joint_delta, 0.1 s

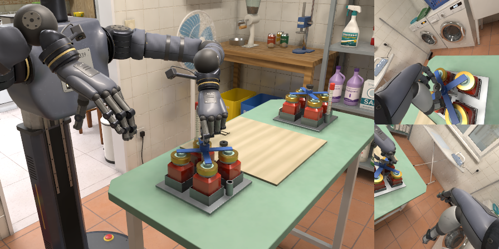R joints 77 59 -48 120 -103 91 -145, 490 -225 287, 1 0 -100, 94 34 0, 96, tips 15 -12 123, 21 106 124, 4 106 125, -13 107 122, -28 104 102. L joints 78 44 -77 109 74 -61 16, 529 83 146, 0 0 -100, -65 76 0, 11, tips 18 -28 107, 18 -64 108, 6 -44 63, -10 -43 57, -22 -42 52. Torso joints 690. Base. Camera 990 -634 557, -54 74 -39, 81 59 -1

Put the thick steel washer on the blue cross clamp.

L498502499501498502500489t500496498i501506497m500500500r500500500l500501501 B500500500
